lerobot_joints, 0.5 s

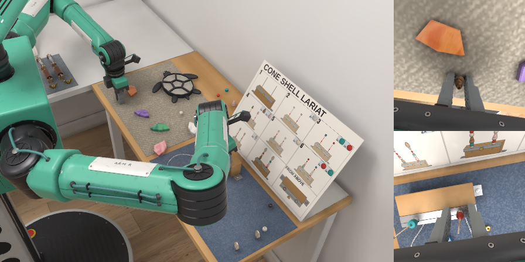R joints 106 45 -117 111 -98 65 -118, 595 -211 73, 26 2 -97, 10 -99 1, 28. L joints 88 64 -105 135 -103 78 -102, 397 261 12, 1 0 -100, 9 -100 0, 17. Torso joints 553. Base. Camera 147 -953 1025, 31 65 -70, 91 -42 1
{"right_j1.pos": 106.5, "right_j2.pos": 44.9, "right_j3.pos": -116.5, "right_j4.pos": 111.0, "right_j5.pos": -98.3, "right_j6.pos": 64.8, "right_j7.pos": -118.2, "right_grip.pos": 26, "left_j1.pos": 87.8, "left_j2.pos": 63.8, "left_j3.pos": -105.0, "left_j4.pos": 134.6, "left_j5.pos": -103.2, "left_j6.pos": 78.4, "left_j7.pos": -102.4, "left_grip.pos": 16, "t1.pos": 553.1, "forward.pos": 0.0, "left.pos": 0.0, "turn_left.pos": 0.0}

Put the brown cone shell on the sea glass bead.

{"right_j1.pos": 107.2, "right_j2.pos": 45.1, "right_j3.pos": -116.0, "right_j4.pos": 111.2, "right_j5.pos": -97.5, "right_j6.pos": 65.6, "right_j7.pos": -118.5, "right_grip.pos": 29, "left_j1.pos": 88.9, "left_j2.pos": 63.9, "left_j3.pos": -104.1, "left_j4.pos": 135.1, "left_j5.pos": -101.7, "left_j6.pos": 79.4, "left_j7.pos": -102.3, "left_grip.pos": 0, "t1.pos": 553.2, "forward.pos": 0.0, "left.pos": 0.0, "turn_left.pos": 0.0}
